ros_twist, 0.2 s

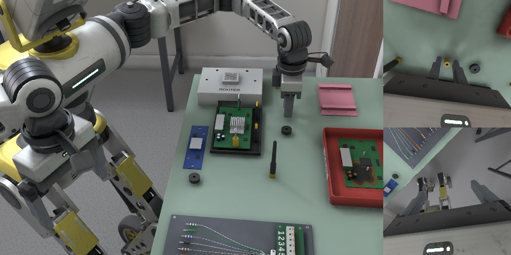R 301 -221 213, 0 0 -100, 0 -100 0, 110. L 412 362 21, 0 0 -100, 44 -90 0, 28. Base. Camera 733 -459 725, -46 60 -66, 82 56 -7

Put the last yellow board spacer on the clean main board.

right_twist: {linear: {x: 0.000, y: 0.000, z: 0.000}, angular: {x: 0.00, y: 0.00, z: 0.00}}
right_gripper: {position: 0.110}
left_twist: {linear: {x: 0.000, y: 0.000, z: 0.000}, angular: {x: 0.00, y: 0.00, z: 0.00}}
left_gripper: {position: 0.009}
cmd_vel: {linear: {x: 0.000, y: 0.000}, angular: {z: 0.00}}
